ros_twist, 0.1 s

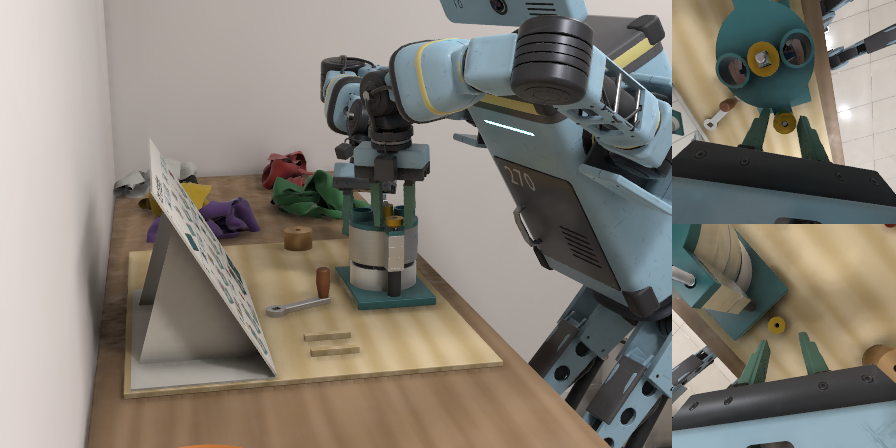R 396 -138 74, 21 27 -94, 78 -63 -1, 41. L 428 94 153, -7 -8 -99, -78 63 1, 39. Base. Camera 1023 1486 536, -33 -91 -25, -94 34 -1

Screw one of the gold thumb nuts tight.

right_twist: {linear: {x: 0.000, y: 0.000, z: 0.000}, angular: {x: 0.00, y: 0.00, z: 0.00}}
right_gripper: {position: 0.041}
left_twist: {linear: {x: 0.001, y: 0.007, z: -0.007}, angular: {x: 0.18, y: -0.21, z: -0.37}}
left_gripper: {position: 0.016}
cmd_vel: {linear: {x: 0.000, y: 0.000}, angular: {z: 0.00}}
